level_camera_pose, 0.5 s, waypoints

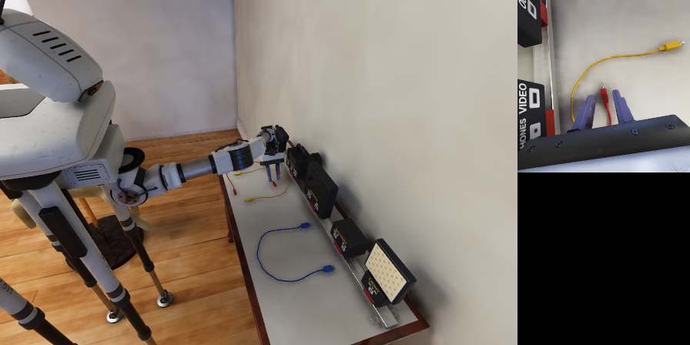R 89 769 939, 16 85 -50, -95 0 -30, 32. Base. Camera 805, 1 62 79, 100 -2 0
R522692485516585450405500470032 B500500500

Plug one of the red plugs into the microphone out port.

R523697484516585450405500470032
